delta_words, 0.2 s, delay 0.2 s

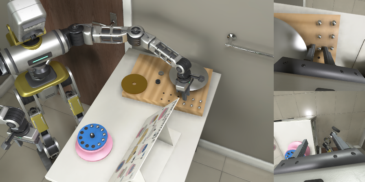R -456 1135 639, 0 100 0, -97 0 25, 82. L 250 1250 996, 17 98 -10, -50 0 -86, 28. Base. Camera 1307, -1 77 64, 100 1 0

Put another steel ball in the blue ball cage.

R right 0 L down 6 tipaway 0 B500500500
